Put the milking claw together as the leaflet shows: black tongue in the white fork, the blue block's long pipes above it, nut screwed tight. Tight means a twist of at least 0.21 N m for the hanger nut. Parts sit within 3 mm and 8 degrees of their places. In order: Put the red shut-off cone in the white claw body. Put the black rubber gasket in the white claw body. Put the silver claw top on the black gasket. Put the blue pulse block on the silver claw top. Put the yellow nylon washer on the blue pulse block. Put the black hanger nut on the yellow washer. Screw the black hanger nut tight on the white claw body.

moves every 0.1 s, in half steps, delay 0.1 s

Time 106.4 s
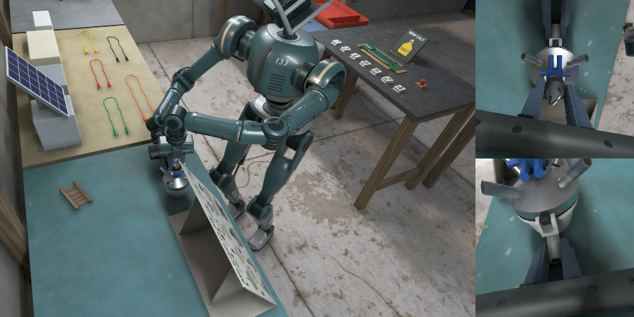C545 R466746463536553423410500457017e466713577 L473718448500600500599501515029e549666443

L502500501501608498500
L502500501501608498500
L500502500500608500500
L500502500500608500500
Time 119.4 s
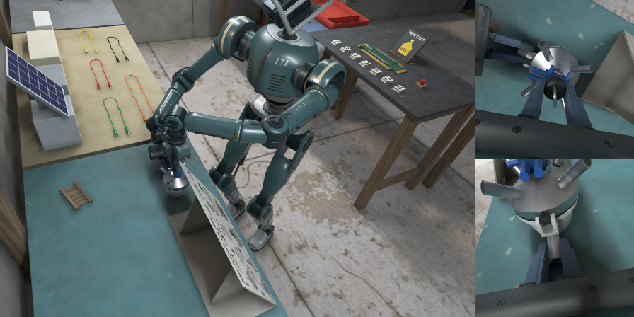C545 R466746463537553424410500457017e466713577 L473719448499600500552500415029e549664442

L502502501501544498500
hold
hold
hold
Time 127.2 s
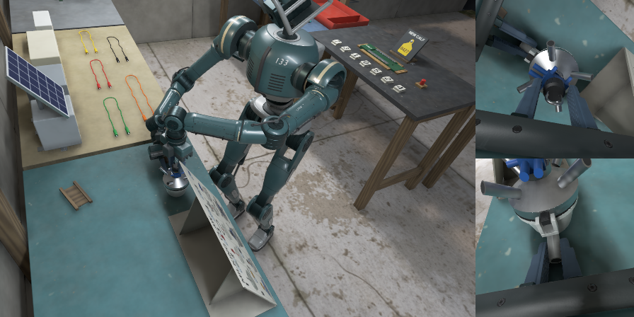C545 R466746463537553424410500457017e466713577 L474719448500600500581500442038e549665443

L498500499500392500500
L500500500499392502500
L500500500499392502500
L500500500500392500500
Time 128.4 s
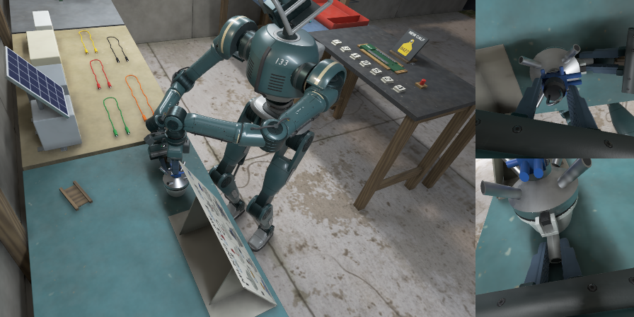C545 R466746463536553423410500457017e466713577 L473719448500600500484500599038e549669444

L499500502500392500500
L500500500500392500500
L500500500500394500500
L500500500500416500500
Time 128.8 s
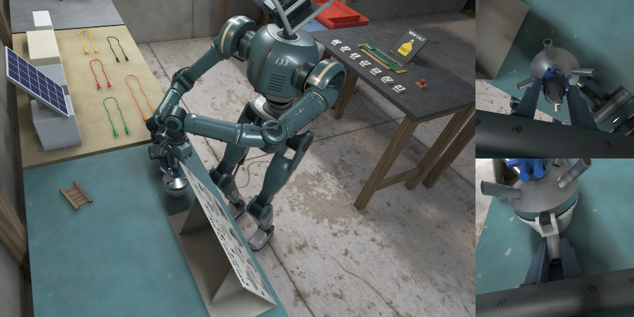C545 R466746463536553423410500457017e466713577 L473719448500600500419500559038e548671444

L500500500500458500500
L500500500500488500500
hold
L500500500500500500486
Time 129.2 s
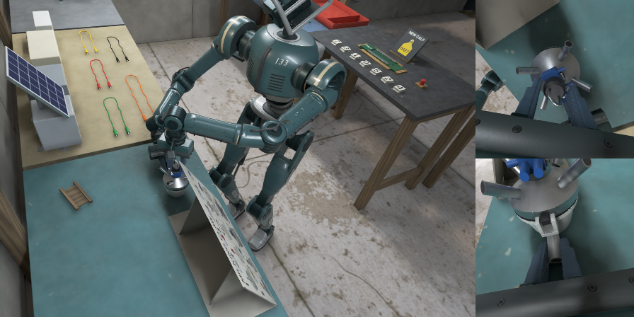C545 R466746463536553423410500457017e466713577 L473719448500600500403500524038e548671445

hold
hold
hold
L500500500500524500500
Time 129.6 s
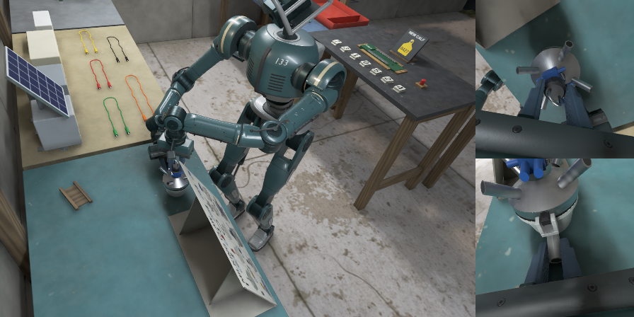C545 R466746463536553423410500457017e466713577 L473719448500600500403500524029e548671445

L500500500500566500500
L500500500500596500500
L500500500500606500500
L500500500500608500500
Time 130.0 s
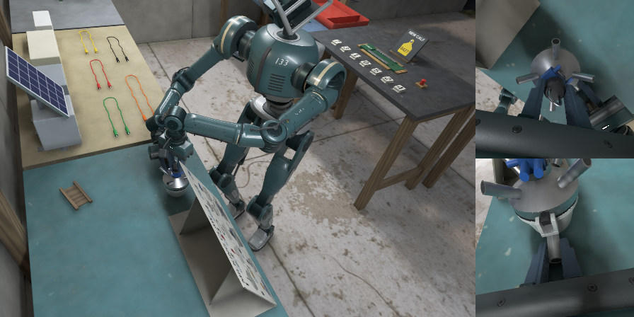C545 R466746463536553423410500457017e466713577 L473719448500600500420500560029e548670444

L500500500500608500500
L500500500500608500500
L500500500500608500500
L500500500500608500500
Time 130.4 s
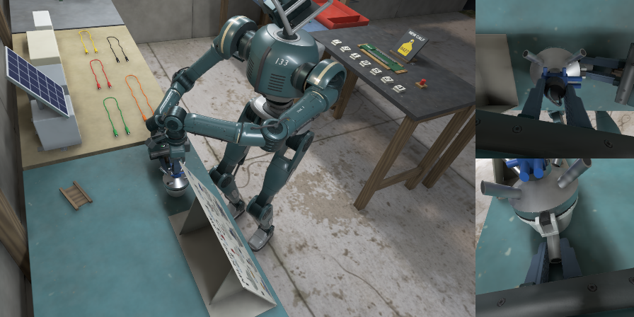C545 R466746463536553423410500457017e466713577 L473719448500600500486500599029e549668444

L500500500500608500500
L500500500500608500500e497502501
L502500501498608499500
L502500501498608499500
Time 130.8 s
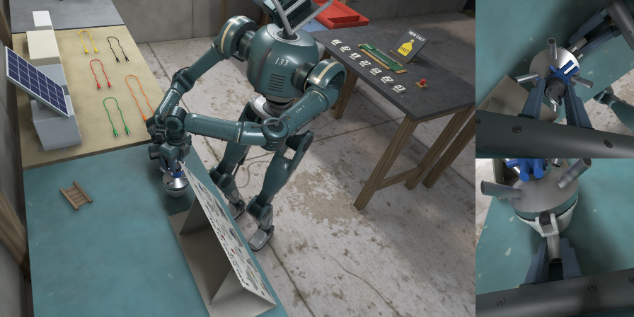C545 R466746463536553423410500457017e466713577 L473719448500600500560500580029e549667443

L500500500501608498500
L500502500501608498500
L500500500501608498500
L502500501501608498500
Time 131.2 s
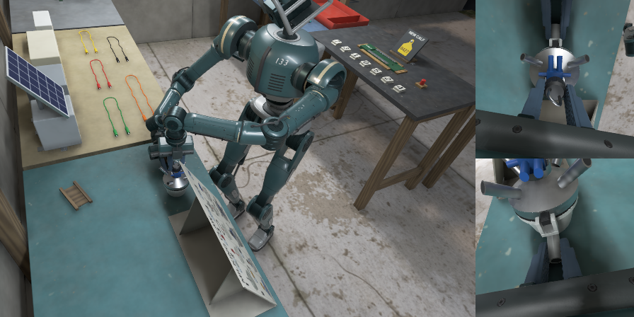C545 R466746463537553424410500457017e466713577 L473719448500600500599500515029e549666443

L502502501501608498500
L502502501500608500500
L500502500500606500500
L500502500499606497500
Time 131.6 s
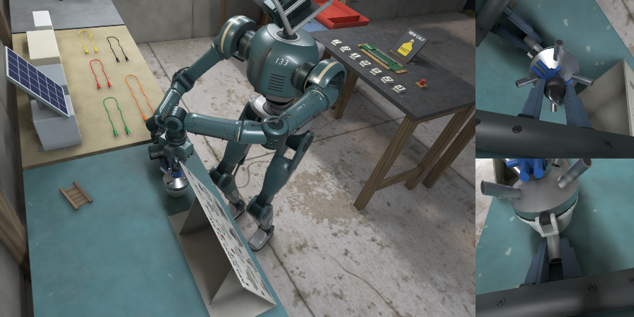C545 R466746463537553424410500457017e466713577 L473719448499600500581501441029e549665443

L500502500499608497500
L502502501500586500500
L502502501500544500500
hold
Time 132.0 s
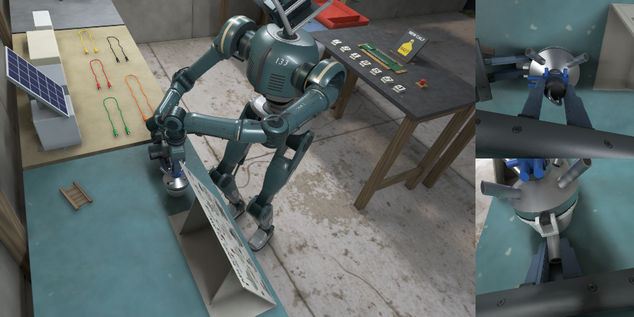C545 R466746463537553424410500457017e466713577 L473719448500600500522500402029e549664443

hold
L500502500500498500510
L500502500500498500509
hold
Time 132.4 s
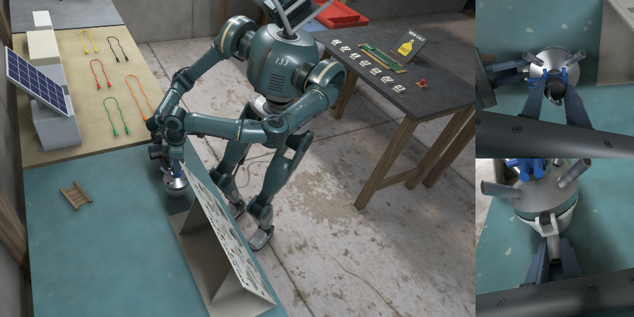C545 R466746463537553424410500457017e466713577 L473719448500600500516500401031e549664443

L500498500500500500500
L500498500500494500500
L500498500500456500500
L500500500500416500500
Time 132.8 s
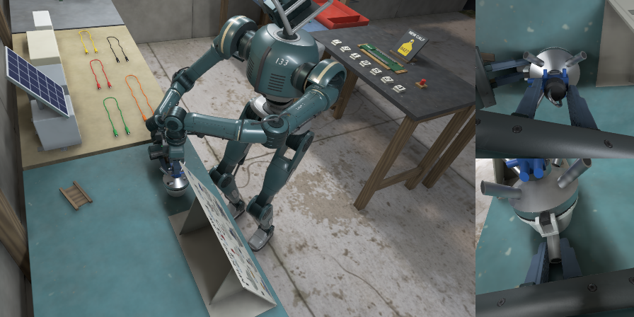C545 R466746463537553424410500457017e466713577 L473719449500600500521500402038e549664443

L500500500500396500500
L500500500500394500500
L500500500500394500500e499510502
L500500500500392500500
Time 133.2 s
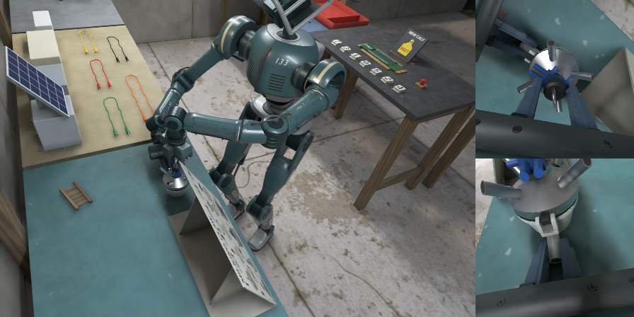C545 R466746463537553424410500457017e466713577 L473719448500600500581500442038e549664443

L500500500500392500500
L498500499499392502500
L500500500499392502500
L500500500500392500500
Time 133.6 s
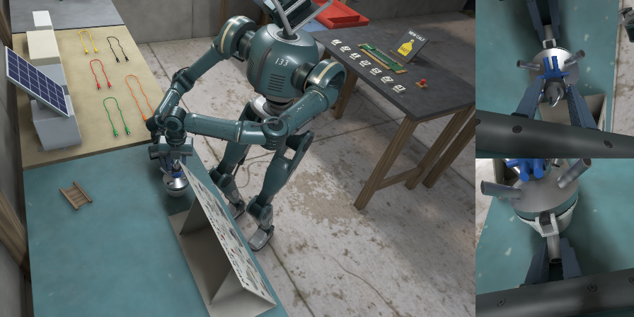C545 R466746463537553424410500457017e466713577 L473719448500600500599500516038e549666443

L500500500500392500500
L500500500500392500500
L500500500500394500500
L500500500500392500500
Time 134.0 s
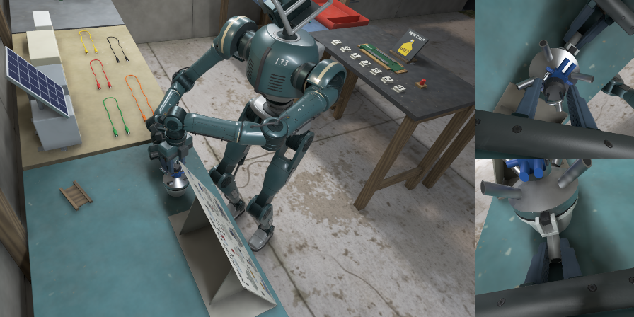C545 R466746463537553424410500457017e466713577 L473719448500600500558500581038e549667443

L499500502499392502500e502510501
L500500500499392502500
L500500500500392500500
L500500500500392500500
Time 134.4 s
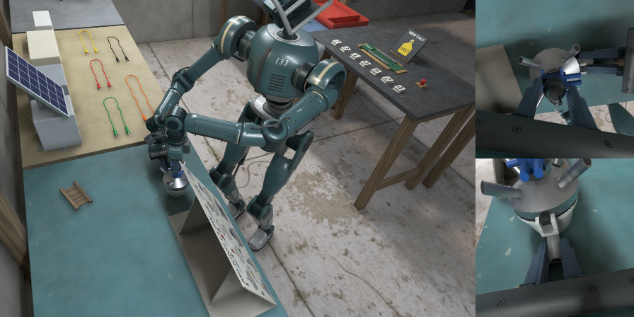C545 R466746463537553424410500457017e466713577 L473719448500600500484500599038e549669443

L499500502500394500500
L500500500500394500500
L500500500500392500500e498514505
L500500500500398500500
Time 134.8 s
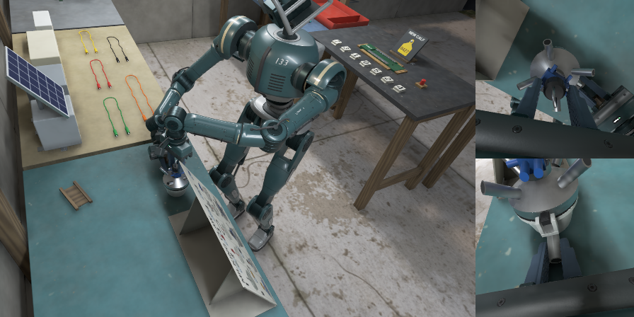C545 R466746463537553424410500457017e466713577 L473719448500600500419500559038e548670444

L500500500500436500500
L500500500500476500500
L500500500
L500500500500500500487
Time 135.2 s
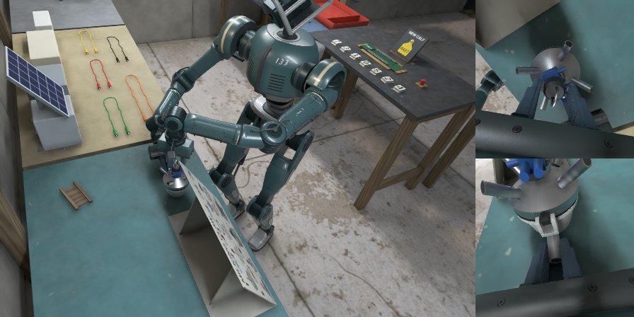C545 R466746463537553424410500457017e466713577 L473719449500600500403500524038e548672445

hold
hold
hold
L500500500500508500500
